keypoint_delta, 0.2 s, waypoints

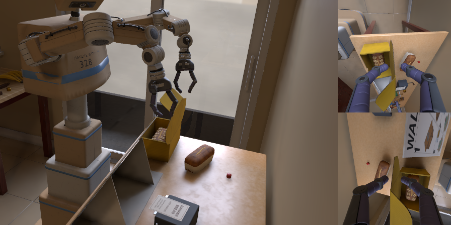R 30 516 1087, 27 95 -12, -92 30 27, 28, tips 0 -23 146, 0 22 147. L 122 520 1381, 9 92 -39, 96 -19 -23, 28, tips 0 22 146, 0 -22 147. Base. Camera 1628, 4 42 90, 100 -8 0

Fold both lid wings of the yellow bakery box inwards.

R507526499501500500501500499t500499500i500500500 L502526497503499498495500500t500500500i500499500 B500500501
